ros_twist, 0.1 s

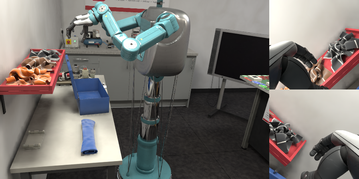R 536 -113 522, 31 3 -95, 95 7 31, 40, tips 15 19 124, 21 74 125, 4 74 125. L 539 148 522, 31 -3 -95, -95 9 -31, 59, tips 15 -10 124, 21 -84 125, 4 -84 125. Base. Camera 500 1536 768, -21 -90 -37, -98 20 6

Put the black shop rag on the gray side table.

right_twist: {linear: {x: 0.000, y: 0.000, z: 0.000}, angular: {x: 0.00, y: 0.00, z: 0.00}}
right_gripper: {position: 0.040}
right_thumb: {thumb_x: 0.000, thumb_y: 0.000, thumb_z: 0.000}
right_index: {index_x: 0.000, index_y: 0.000, index_z: 0.000}
right_middle: {middle_x: 0.000, middle_y: 0.000, middle_z: 0.000}
left_twist: {linear: {x: 0.000, y: 0.000, z: 0.000}, angular: {x: 0.00, y: 0.00, z: 0.00}}
left_gripper: {position: 0.059}
left_thumb: {thumb_x: 0.000, thumb_y: 0.000, thumb_z: 0.000}
left_index: {index_x: 0.000, index_y: 0.000, index_z: 0.000}
left_middle: {middle_x: 0.000, middle_y: 0.000, middle_z: 0.000}
cmd_vel: {linear: {x: 0.087, y: 0.255}, angular: {z: 0.00}}
